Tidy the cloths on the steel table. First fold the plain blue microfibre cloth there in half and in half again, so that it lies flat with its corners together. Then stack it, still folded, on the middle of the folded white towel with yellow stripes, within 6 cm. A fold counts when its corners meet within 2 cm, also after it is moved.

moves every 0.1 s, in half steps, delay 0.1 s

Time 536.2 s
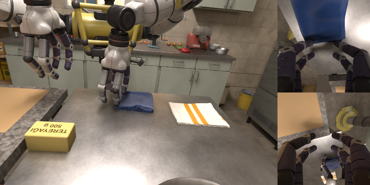C525 R416557418504599513518486597063t529456735i529544735m471544735r471456734e307492457 L477587429494600507479506402081t529553735i529447735m471447735r471553735e563471502

hold
Lt500507500i500493500m500494500r500506500
Lt500508500i500492500
Lt500508500i500492500r500505500
Li500494500
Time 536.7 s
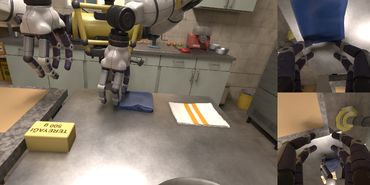C525 R416557418504599513518486597063t529456735i529544735m471544735r471456734e307492457 L477587429495600507478505402092t529560735i529442735m471442735r471558735e563471502

Lt500501500i500495500m500499500
Lt500498500
Lt500496499i500505499m500506499r500494499
Lt500491499i500515498m500514498r500487498
Lt500487498i500522497m500520497r500480497
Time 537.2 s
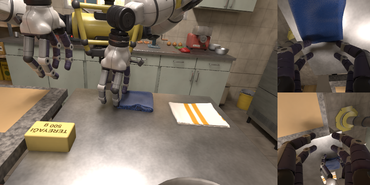C525 R416557418504599513518486597063t529456735i529544735m471544735r471456734e307492457 L477587429494600507478505403096t529560734i529439734m471442734r471558734e563471502

Li500514499m500512499r500488499
Lt500494500i500507500m500506500r500494500
Lt500496501i500503501m500503501r500497501
Lm500501501r500499501
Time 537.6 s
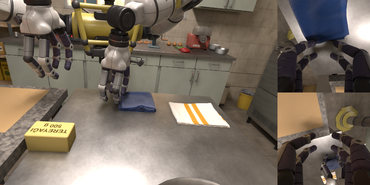C525 R416557418504599513518486597063t529456735i529544735m471544735r471456734e307492457 L477587429494600507479505402064t529547733i529457732m471460733r471541732e563471502

Li500500501m500500501r500500501
L500492500i500500501
L500478500t500500501
L500464500t500502501i500496501m500494501r500506501
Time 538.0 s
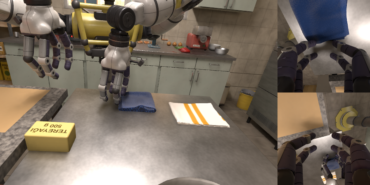C525 R416557418504599513518486597063t529456735i529544735m471544735r471456734e307492457 L477586429494600507479506402061t529545733i529458733m471460734r471540734e563471502

L500458500t500513501i500484501m500482501r500518501
L500470500t500514501i500483501m500482501r500518501
L500488500t500510500
hold
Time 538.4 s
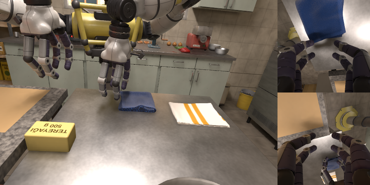C525 R416557418504599513518486597063t529456735i529544735m471544735r471456734e307492457 L477579429494600506479505402085t529556735i529445735m471446735r471555735e564467504

hold
L503504496500496500500t500497500i500503500m500503500r500497500
L503504492500492500500t500496499i500506499m500506499r500495499
L504506491500492500500t500487498i500519497m500519497r500481497
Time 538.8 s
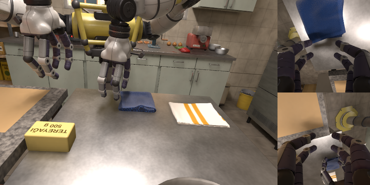C525 R416557418504599513518486597063t529456735i529544735m471544735r471456734e307492457 L477579428494600506480505402091t529558735i529441735m471442735r471559735e564468504

L504506491500492500500t500495499i500506499m500506499r500494499
L504506491500490500500t500501501i500497501m500496501r500503501
L504504491500490500500
L503502494t500503501
